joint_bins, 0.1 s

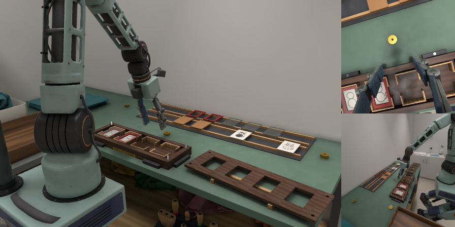R joints -32 11 -16 125 -2 29 18, 460 113 86, 27 1 -96, 0 -100 -1, 70. Torso joints 258. Base. Camera -336 -601 512, 73 58 -35, 61 -79 -3

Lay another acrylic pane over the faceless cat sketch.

141 134 129 120 137 130 110 130 128 128 128 128
